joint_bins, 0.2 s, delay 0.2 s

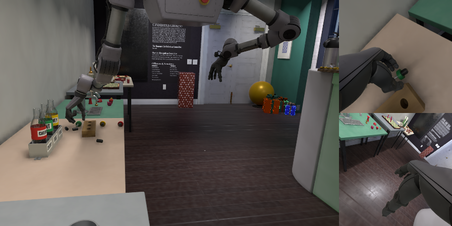R joints -44 62 132 11 -46 54, 336 -388 1040, 0 0 -100, 100 0 0, 96, tips 15 -12 123, 26 105 124, 5 106 125, -16 106 122, -40 102 103. L joints 13 10 57 -13 -64 77, 453 417 803, -7 -25 -97, -27 -93 26, 41, tips 15 -19 125, 23 -75 126, 5 -75 125, -11 -40 66, -27 -37 60. Torso joints 631. Base. Camera -987 422 1188, 91 -35 -24, -35 -93 3

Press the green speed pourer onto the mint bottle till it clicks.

128 128 128 128 128 128 255 128 128 128 128 128 128 128 128 128 128 128 128 128 128 128 129 129 126 129 129 127 119 128 128 128 128 128 128 128 128 128 128 128 128 128 128 128 128 128 128 128
